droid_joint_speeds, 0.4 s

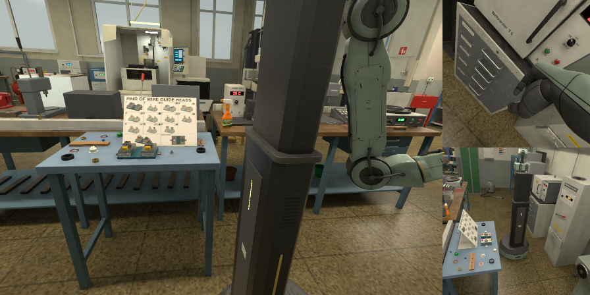R joints 32 8 112 -27 -93 36, 463 -335 960, -3 -1 -100, 22 -98 0, 12, tips 20 34 149, 21 78 150, 8 52 90, -13 48 79. Torso joints 733. Base. Camera -390 -517 1320, 19 91 -37, 98 -19 5

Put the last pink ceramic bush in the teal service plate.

[0.00, -0.01, 0.01, 0.01, 0.01, -0.02, 0.90, 0.000, 0.000, 0.000, 0.000, 0.000, 0.000, 0.000, 0.000, 0.000, 0.000, 0.000, 0.000, 0.000, 0.000, 0.000, 0.391]
